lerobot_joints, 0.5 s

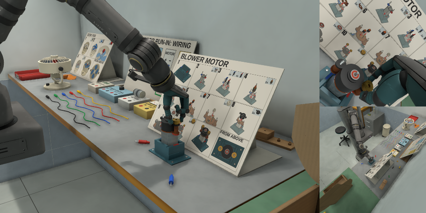R joints 38 31 1 103 54 25 -82, 495 -236 122, 0 0 -100, 100 -2 0, 13, tips 13 22 105, 13 57 106, 6 37 61. Torso joints 572. Base. Camera 2 -854 411, 55 78 -30, 81 -58 -1
{"j1.pos": 37.9, "j2.pos": 31.0, "j3.pos": 1.3, "j4.pos": 102.7, "j5.pos": 54.4, "j6.pos": 24.8, "j7.pos": -81.6, "grip.pos": 16, "thumb_x.pos": 12.9, "thumb_y.pos": 21.7, "thumb_z.pos": 104.6, "index_x.pos": 13.4, "index_y.pos": 57.3, "index_z.pos": 105.8, "middle_x.pos": 5.7, "middle_y.pos": 37.0, "middle_z.pos": 60.9, "t1.pos": 571.8, "forward.pos": 0.0, "left.pos": 0.0, "turn_left.pos": 0.0}

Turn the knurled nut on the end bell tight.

{"j1.pos": 37.9, "j2.pos": 31.0, "j3.pos": 1.3, "j4.pos": 102.7, "j5.pos": 54.4, "j6.pos": 24.8, "j7.pos": -81.5, "grip.pos": 0, "thumb_x.pos": 4.3, "thumb_y.pos": 34.4, "thumb_z.pos": 103.8, "index_x.pos": 21.8, "index_y.pos": 44.2, "index_z.pos": 104.0, "middle_x.pos": 5.7, "middle_y.pos": 36.9, "middle_z.pos": 60.9, "t1.pos": 571.8, "forward.pos": 0.0, "left.pos": 0.0, "turn_left.pos": 0.0}
